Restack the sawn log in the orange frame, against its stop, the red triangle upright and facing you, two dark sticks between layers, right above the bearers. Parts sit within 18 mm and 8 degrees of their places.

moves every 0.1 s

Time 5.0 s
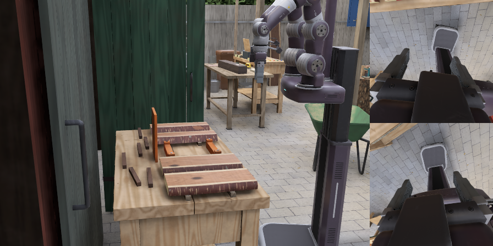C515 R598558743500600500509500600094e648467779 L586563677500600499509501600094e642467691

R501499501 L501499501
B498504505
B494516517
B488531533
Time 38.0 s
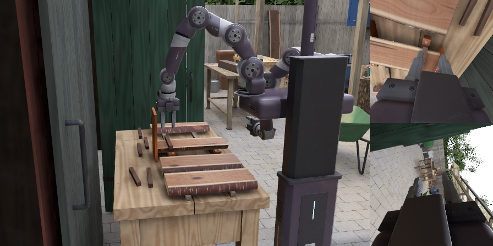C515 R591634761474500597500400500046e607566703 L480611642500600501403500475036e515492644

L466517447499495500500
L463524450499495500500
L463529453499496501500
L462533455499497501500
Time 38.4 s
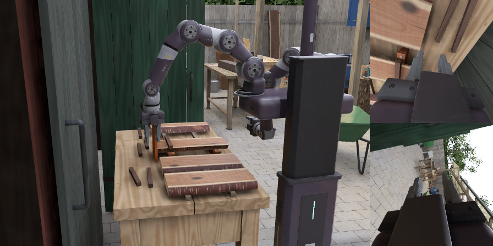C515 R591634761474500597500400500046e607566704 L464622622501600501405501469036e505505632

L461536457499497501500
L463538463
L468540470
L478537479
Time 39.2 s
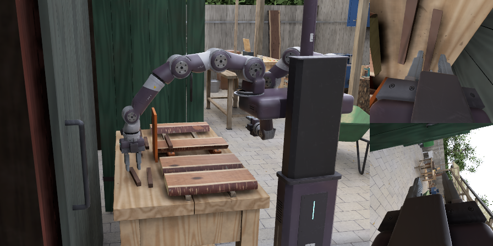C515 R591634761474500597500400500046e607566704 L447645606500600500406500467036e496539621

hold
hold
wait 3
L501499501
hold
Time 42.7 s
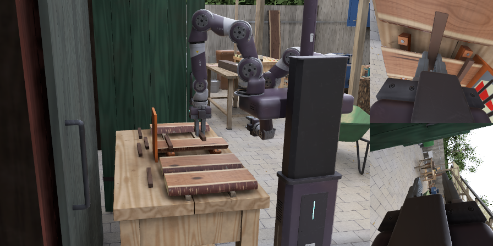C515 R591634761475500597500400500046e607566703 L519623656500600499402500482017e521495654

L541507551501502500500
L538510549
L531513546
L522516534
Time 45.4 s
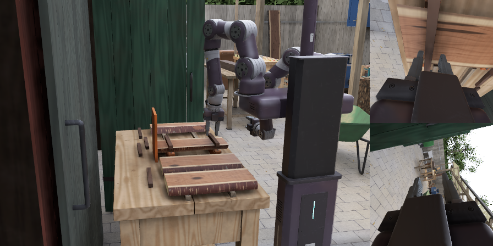C515 R591634761475500597500400500046e607566703 L532630688490598516401491494036e536503681

L478473540525524519540
L477477541525525521533
L476479540524526524500
L476480537523525526500
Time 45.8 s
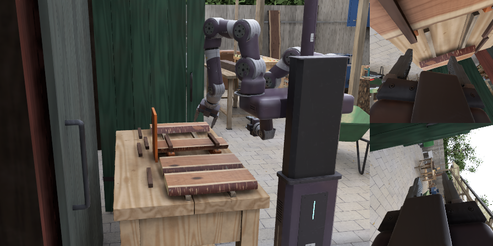C515 R591634761474500597500400500046e607566703 L524621702478584549408466517080e535504675

L475480536523523528500
L475480535522521530500
L474481535521520533500
L472482534520518534500
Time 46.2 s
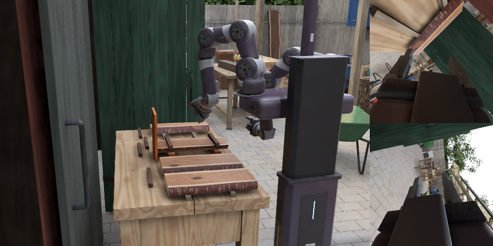C515 R591634761474500597500400500046e607566703 L513613718471553580438426526080e528515672

L470484534519516535500
L471487532517512533500
L474491527514509528500
L480495520510506521500
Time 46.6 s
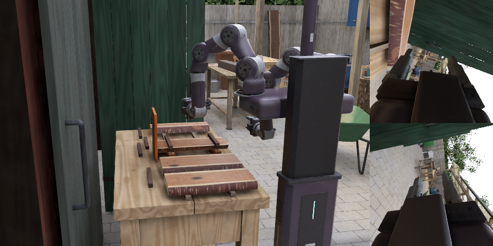C515 R591634761474500597500400500046e607566703 L501608732473516595483402512080e522531673

L489498511506503512500
hold
hold
hold
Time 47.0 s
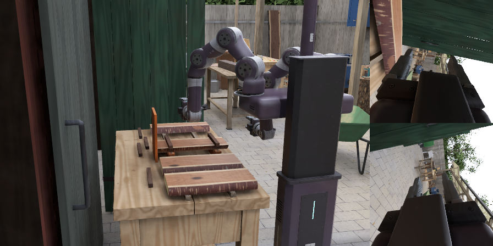C515 R591634761474500597500400500046e607566703 L497607736475505597498400505080e521536674

L501499499500500501500
hold
B500499502
B499497506
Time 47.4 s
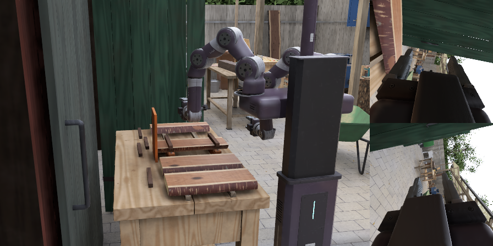C515 R591634761474500597500400500046e607566703 L497607736475505597499400505080e521536674

B499494513
B498490521
B498487529
B497483536
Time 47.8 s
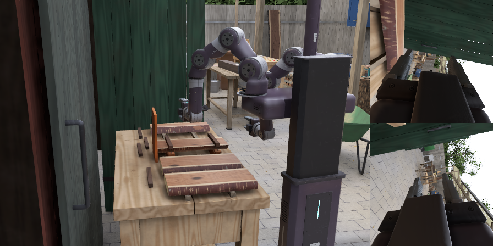C515 R588634759469500595500400500046e607566703 L495607729470505595499400505080e523536668

B497480543
B496477549
B496475556
B496472560
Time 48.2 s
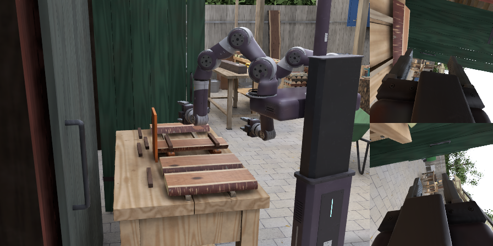C515 R581634755456500590500400500046e608566701 L494607712457505590498400505080e530536656

B496469567
B496467571
B495466574
B495464578
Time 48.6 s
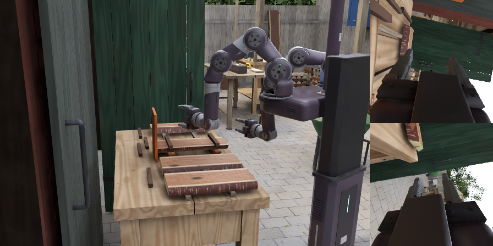C515 R573634748441500581500400500046e609566700 L495607690442505581497400504080e542536639

B495462583
B495460585
B495460587
B495459587
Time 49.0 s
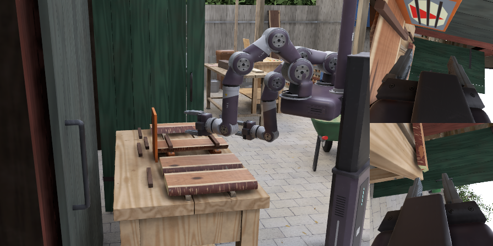C515 R564634734421500562500400500046e611566698 L504607657422505562496400503080e561536623

B495460587
B495459588
B496460587
B495460585
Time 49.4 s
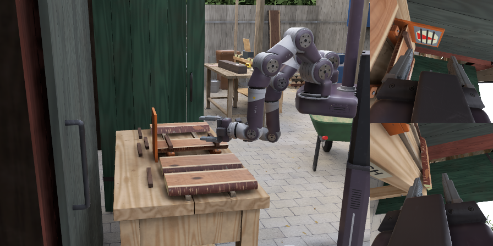C515 R559634720408500540500400500046e614566697 L520607630409505541495400502080e584536611

B495462583
B495462581
B496465576
B496466572
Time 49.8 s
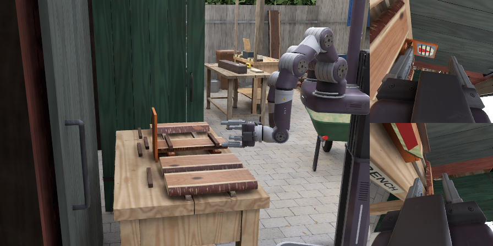C515 R558634708402500520500400500046e616566696 L539607612402505521495400501080e607536606

B496469568
B496471563
B496474557
B496476552
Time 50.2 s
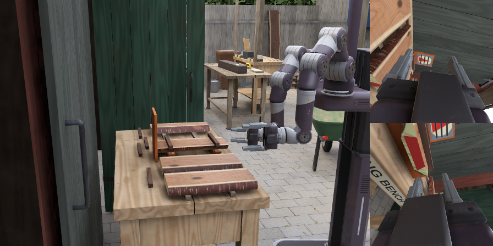C515 R559634695400500499500400500046e618566696 L560607598400505500495400500080e626536606

B496479546
B497482539
B498486531
B498489524
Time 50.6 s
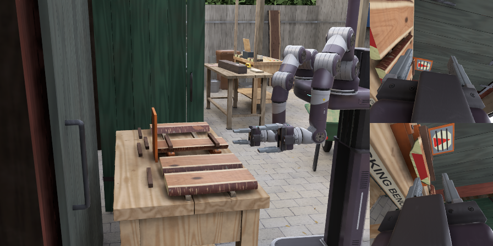C515 R561634688401500487500400500046e620566697 L574607592401505488495400500080e638536608

B498492517
B499495510
hold
hold
